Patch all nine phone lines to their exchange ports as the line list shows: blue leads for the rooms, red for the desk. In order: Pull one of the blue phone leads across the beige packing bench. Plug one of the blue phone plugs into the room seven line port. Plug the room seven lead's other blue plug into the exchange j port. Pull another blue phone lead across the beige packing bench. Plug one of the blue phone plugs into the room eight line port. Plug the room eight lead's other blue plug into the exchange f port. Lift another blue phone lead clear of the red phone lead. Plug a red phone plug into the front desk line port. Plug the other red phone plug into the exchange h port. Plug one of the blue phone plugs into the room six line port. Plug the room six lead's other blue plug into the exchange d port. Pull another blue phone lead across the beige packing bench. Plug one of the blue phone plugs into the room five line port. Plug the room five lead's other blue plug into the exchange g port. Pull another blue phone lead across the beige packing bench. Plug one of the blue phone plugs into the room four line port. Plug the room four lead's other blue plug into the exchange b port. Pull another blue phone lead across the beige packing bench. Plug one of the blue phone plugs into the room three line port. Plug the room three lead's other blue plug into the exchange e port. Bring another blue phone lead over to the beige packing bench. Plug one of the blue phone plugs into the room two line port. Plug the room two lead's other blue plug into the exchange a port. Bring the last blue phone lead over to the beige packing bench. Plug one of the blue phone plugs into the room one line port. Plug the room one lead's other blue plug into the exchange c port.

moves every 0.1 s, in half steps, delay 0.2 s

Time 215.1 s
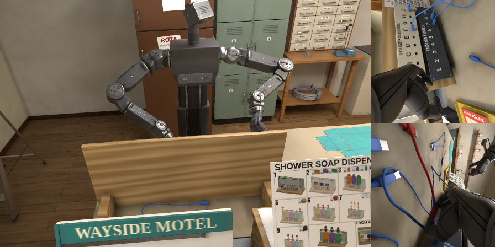C533 R483735525509568428599499511004t515527591i515550592m506538552r492536547l482535543e402660578 L589707536550569447573500569016t514481591i514441591m505463563r492466555l482467550e634655627

R500504417
R503504426
R501502442
R501502462
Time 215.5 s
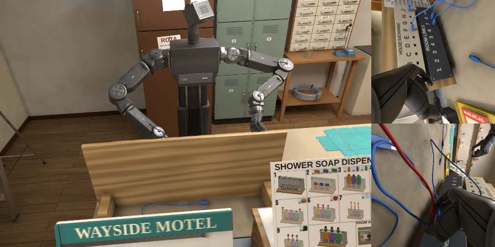C533 R481736509505569428600499506004t515527591i515550592m506538552r492536547l482535543e408661573 L589707536550569447573500569016t514481591i514441591m505463563r492466555l482467550e634655627

R501500480
hold
hold
hold
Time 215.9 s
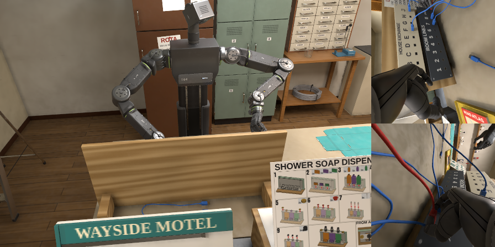C533 R481736502505569427600499506004t515527591i515550592m506538552r492536547l482535543e411662571 L589707536550569447573500569016t514481591i514441591m505463563r492466555l482467550e634655627

hold
R500500502498500500500
R500500500494498501500
R498498498488494500500
R499498496486492502500
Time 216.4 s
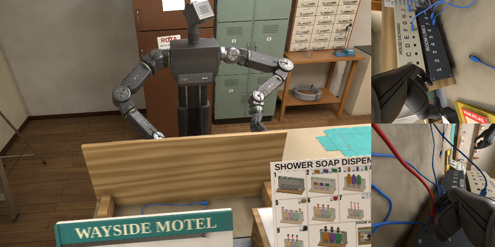C533 R482737502505568427600499506004t515527591i515550592m506538552r492536547l482535543e411663572 L589707536550569447573500569016t514481591i514441591m505463563r492466555l482467550e634655627

R499498496486492502500
R499498494488494500500
R499498494
R499500494
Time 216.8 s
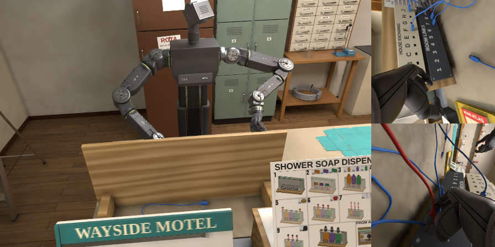C533 R482736501508562422599501511004t515527591i515550592m506538552r492536547l482535543e410667574 L589707536550569447573500569016t514481591i514441591m505463563r492466555l482467550e634655627

R499498494
R499498494
R501498494
R501498492
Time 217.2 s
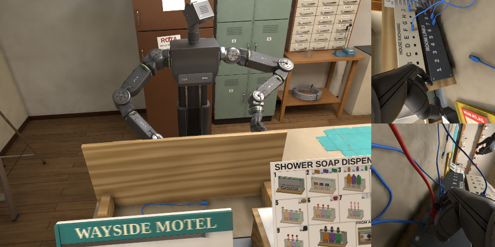C533 R482736500509561421599501512004t515527591i515550592m506538552r492536547l482535543e410668575 L589707536550569447573500569016t514481591i514441591m505463563r492466555l482467550e634655627

R501500492
R499498490
R500500488
hold
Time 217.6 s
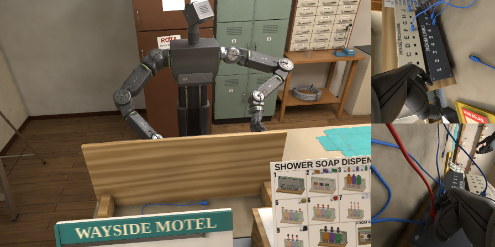C533 R482736499509561421599501512004t516527591i515550592m506538552r492536547l482535543e411669574 L589707537550568447573500569016t514481591i514441591m505463563r492466555l482467550e634655627

R499500492
hold
hold
hold
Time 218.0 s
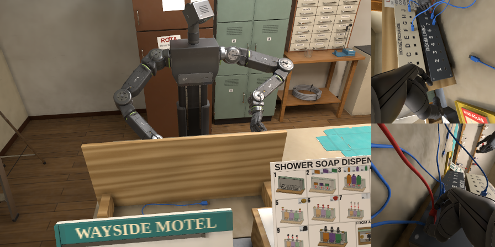C533 R482736498509561421599501512004t516527590i515550592m506538552r492536547l482535543e412669574 L589707537550568447573500569016t514481591i514441591m505463563r492466555l482467550e634655627

hold
R499498496t502522486i505479485
R498498500t501515492i503485491m500499503r500500501l500500501
R497500508t499504497i500497497m500498506r500499503l501499505
R496500516t499498500i500504500m500499506r500498507l500499504
R497502526t499497500i500505500m500499506l500499506
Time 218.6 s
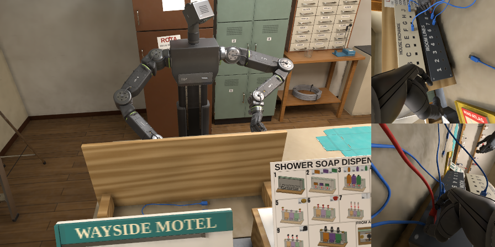C533 R482736498509561421599501512004t516527591i515550592m506537554r492536548l482535543e411669574 L589707536550569447573500569016t514481591i514441591m505463563r492466555l482467550e634655627

R498500534i499505500m500500505
R498498528r500500502l500499502
Ri499500500r500500502
Ri500499500r500500501
